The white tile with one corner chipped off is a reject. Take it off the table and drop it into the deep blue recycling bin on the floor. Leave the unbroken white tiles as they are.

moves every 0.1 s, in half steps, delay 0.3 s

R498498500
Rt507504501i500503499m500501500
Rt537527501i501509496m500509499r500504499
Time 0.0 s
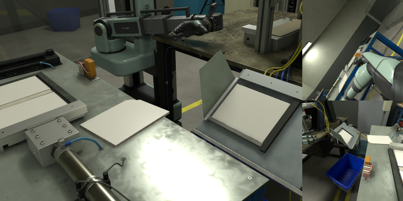C529 R533590553489497401401501511096t515488623i521606624m504606625r487607622e544598613

Rt558557487i503525486m500522495r499513495
Rt551582467i505530479m500539482r497528485
Rt511588453i505530475m500535479r496531480
Rt486562464i503516485m501522484r496522484
Ri501508491m501509491r498511489
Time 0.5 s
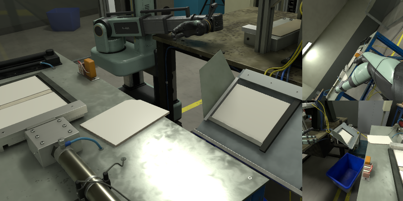C529 R533590553489497401401501511089t552512624i522615620m504616624r487612620e544598613

Rt487510495r499504495
Rt492505498i500502497m500502498
R494498495504500500500t495503499
R489498485510500503500
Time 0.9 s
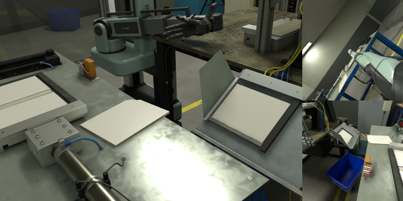C529 R533590553489497401401501511033t564599577i526641600m504652604r483643600e544598613

R481500466519498508500t499501499
R471504443533496513500
R459506420547492518500
R447506401560488525500
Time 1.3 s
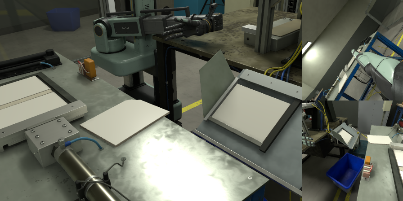C529 R532590552489499401401500511029t556603575i526641601m505654601r483644598e544598613

R436504390568482528500
R430504385571476532500
R426504385569470532500
R426508385567464534500
